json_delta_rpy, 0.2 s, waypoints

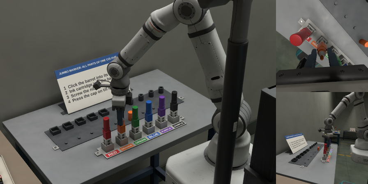R 413 234 115, 0 0 -100, 80 -59 0, 30. Base. Camera -820 907 1036, 74 -45 -49, -52 -85 -1

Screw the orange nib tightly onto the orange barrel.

{"arm": {"position": {"x": -0.7, "y": -1.1, "z": -0.2}, "rotation": {"roll": 0.0, "pitch": 0.0, "yaw": 32.5}}}
